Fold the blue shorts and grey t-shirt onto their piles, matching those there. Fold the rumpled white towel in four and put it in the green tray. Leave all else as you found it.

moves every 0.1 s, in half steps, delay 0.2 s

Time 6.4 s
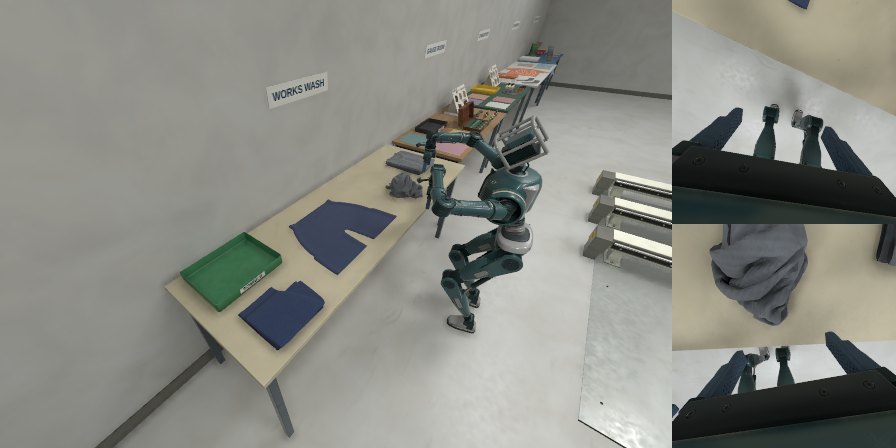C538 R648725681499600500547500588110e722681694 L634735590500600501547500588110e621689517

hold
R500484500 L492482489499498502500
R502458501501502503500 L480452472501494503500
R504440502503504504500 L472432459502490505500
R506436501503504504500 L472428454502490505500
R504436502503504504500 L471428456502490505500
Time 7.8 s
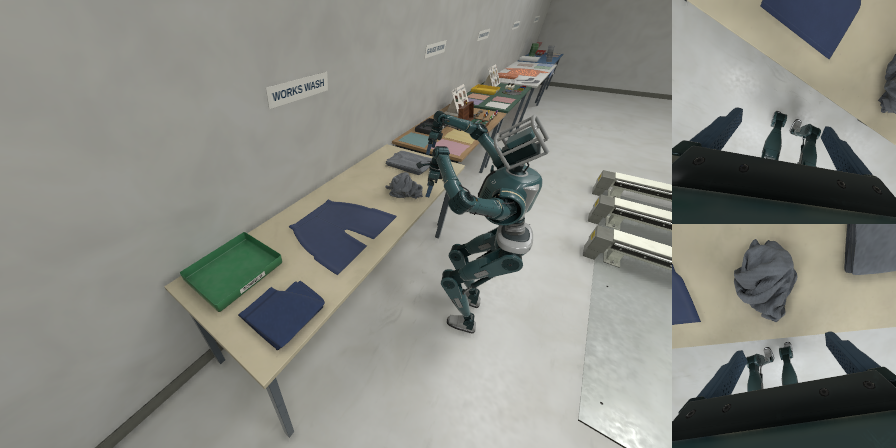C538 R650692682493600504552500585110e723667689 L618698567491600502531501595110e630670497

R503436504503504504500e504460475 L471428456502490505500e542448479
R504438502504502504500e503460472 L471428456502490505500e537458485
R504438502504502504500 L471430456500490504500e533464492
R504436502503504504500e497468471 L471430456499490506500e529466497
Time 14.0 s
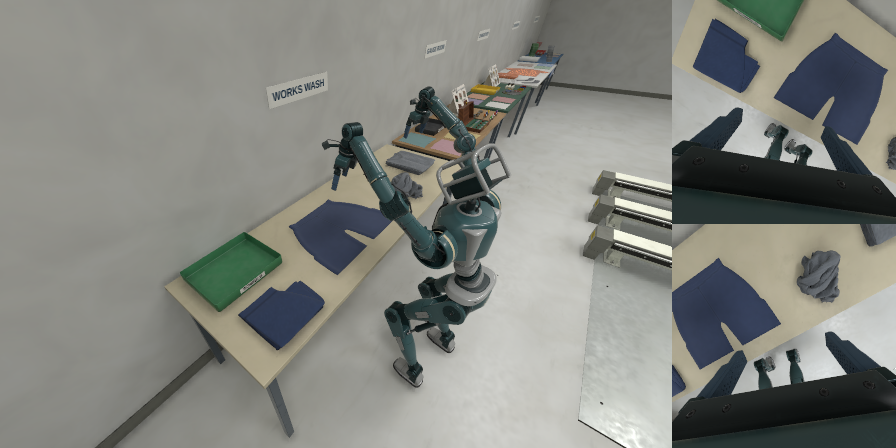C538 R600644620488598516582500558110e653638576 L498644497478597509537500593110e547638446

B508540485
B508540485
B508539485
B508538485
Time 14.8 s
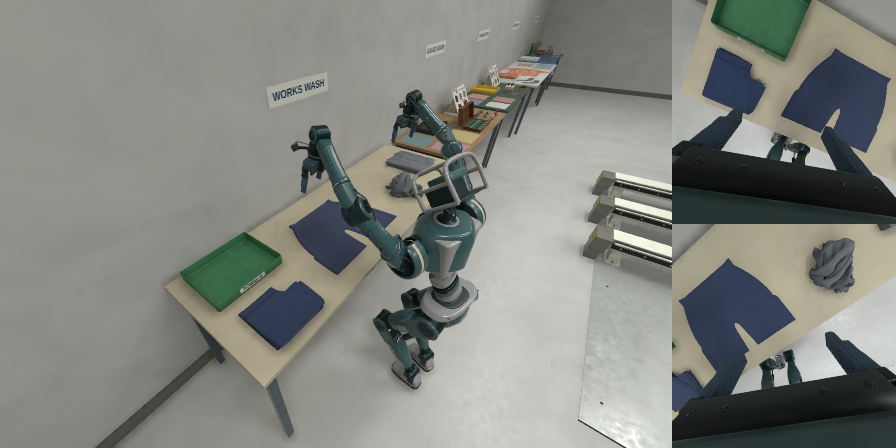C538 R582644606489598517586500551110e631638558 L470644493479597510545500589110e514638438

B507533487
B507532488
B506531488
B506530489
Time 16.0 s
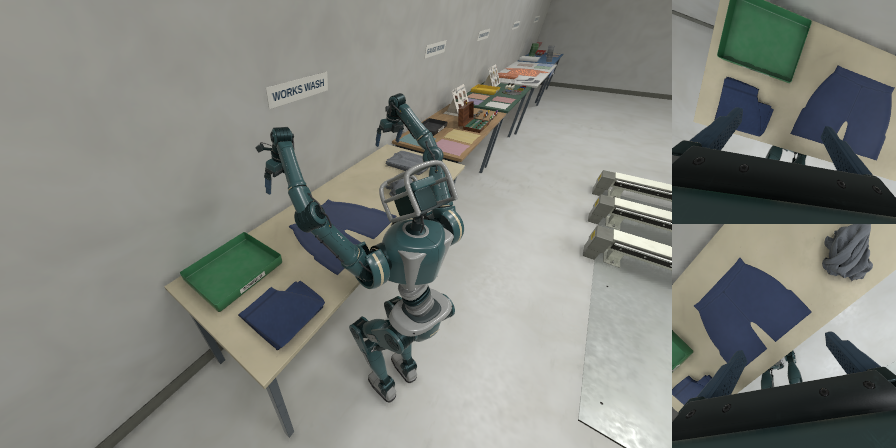C538 R562644593491598518591500542110e605638539 L439644491480597512554500584110e476638432

B503517494
L501500503 B503515494
B503513495
B502511496
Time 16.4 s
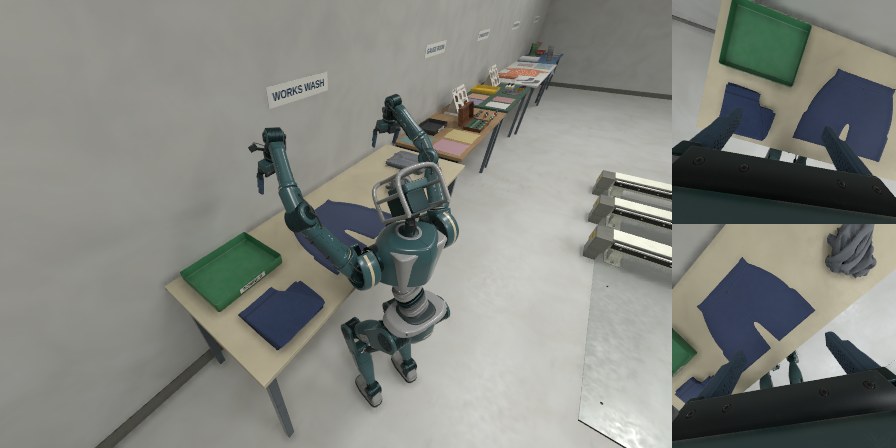C538 R557644591492598518592500540110e599638536 L432644491480597513555500583110e468638431

B502510497
B501508497
B501506497
B501504498
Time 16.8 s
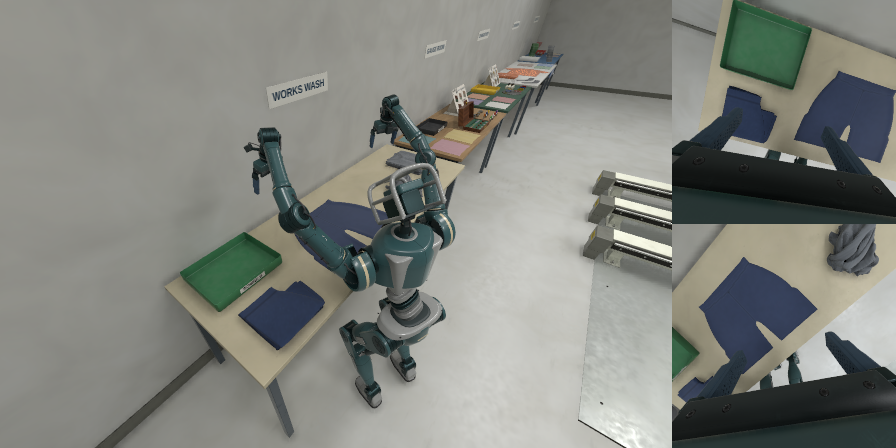C538 R554644589492598519592500539110e595638534 L428644491480597513556500583110e463638431

hold
hold
hold
R484518474498496499496 L506522532502500501496e487510512
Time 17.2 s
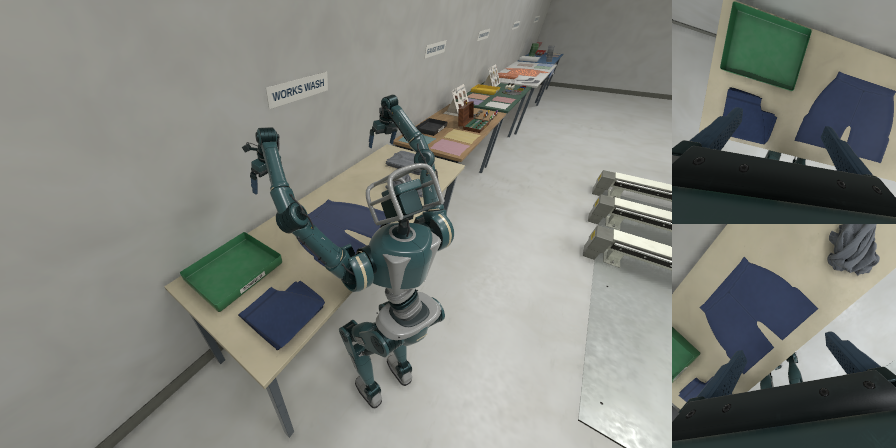C538 R553644589492598519592500539110e594638533 L427644491480597513557500582110e461638431

R465536446496494498492e555486492 L509544563501500503492e481516524
R454546432496492498500 L511558580503502504500e485514530
R453548429498490499495 L512558582503502504496e491510531
R452552426496490498500 L514562583503502504500e493510537
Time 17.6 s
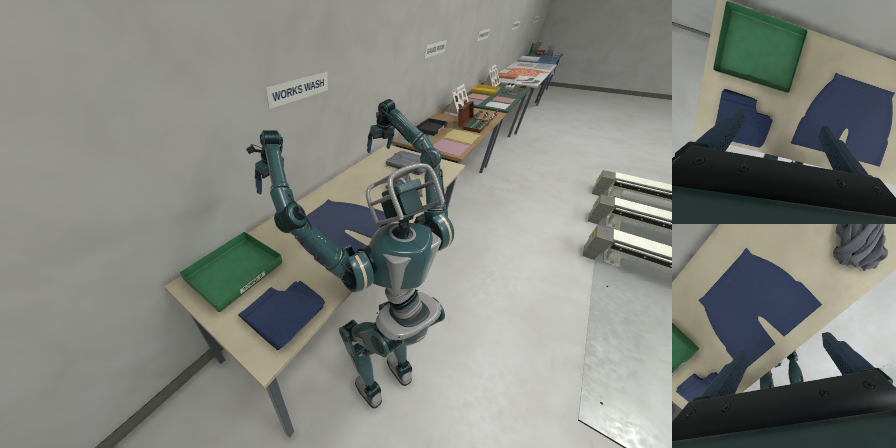C538 R548650580493598517591500542102e602636532 L429651502479597514557500582102e458640434

R453552429496490498496 L512564582504502504496
R454556432495492497500 L511564580504502504500e486522540
R456556433495492497496 L510564577503502504495e486526545
R457558435496490498500e495506509 L509564572503502504500
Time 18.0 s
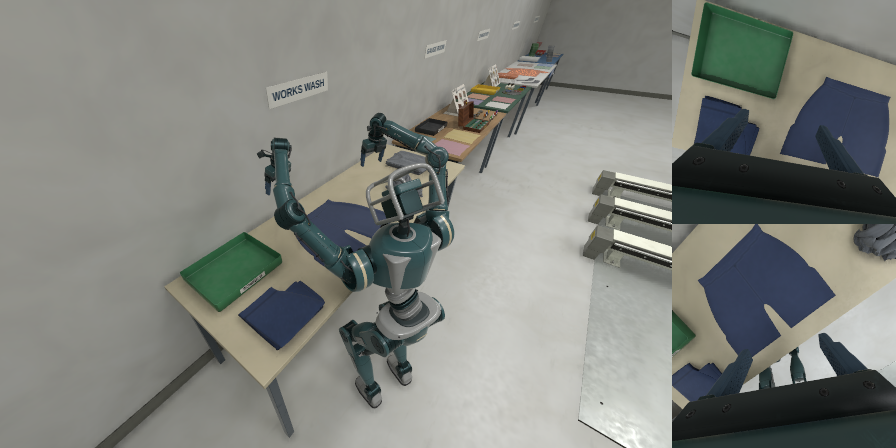C538 R538661565493599514588499548093e606634530 L431665519476596516558500582094e456643443

R457560438496490498496e492512516 L509566572504502504496
R460560442496490498500e485508512 L509566567
R458562441495490497496e480504503 L509566567503502504496
R460562442495490497500e475502501 L506564564504502504500
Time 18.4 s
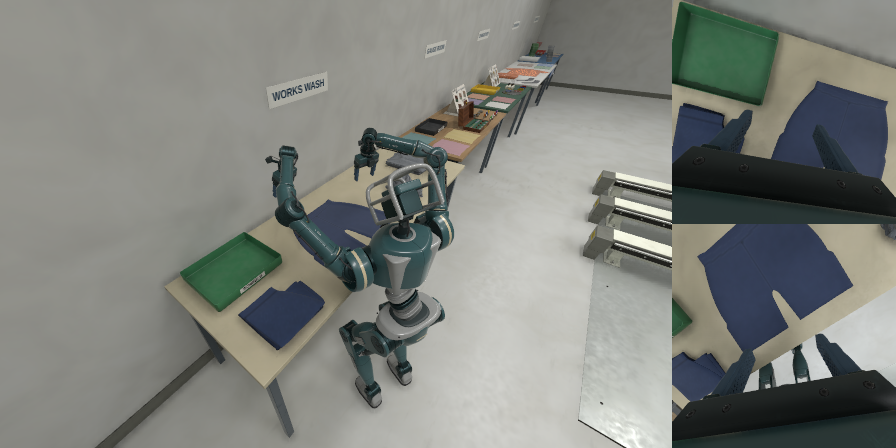C538 R530672553494599512585498553085e605635531 L433677532474595518559500581085e455646450

R463564445496492498496e472504502 L506566559504502504496
R462566447496492498500e470506503 L507568557504502504500
R464566448496490498496e466506501 L505568556504502504496
R464568451496490498500e463508502 L504568554
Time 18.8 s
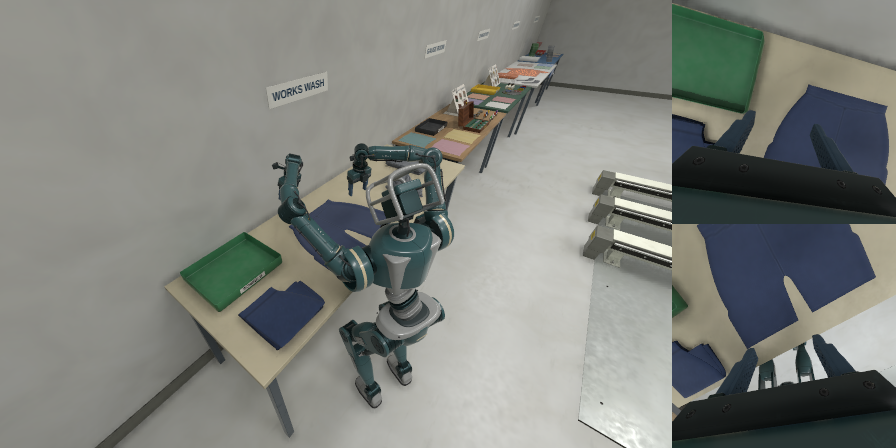C538 R521686541495599509581498559077e599636531 L435691545472594521560500580077e456651459

R466568452496490500496e461510502 L504568549503500504496
R465568453495490497500e456512502 L503570547504502504500
R467570454495490497495e453514501 L503570547504502504496e498538535
R468570457496492498500 L502568541503502504500
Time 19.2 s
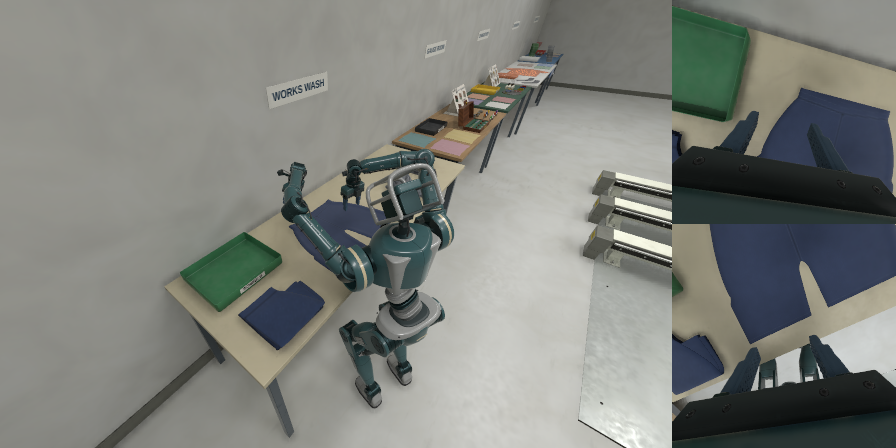C538 R514700530496600506576499565069e591637532 L436705557469592523560500580069e457656469

R469572460496492498496 L502570539503502504495
R471572460496490498500 L500568536504502504500
R472572463496490498496e450524497 L499570533504502504496e499544529
R472572463496490498500e449524494 L498570530e498548526
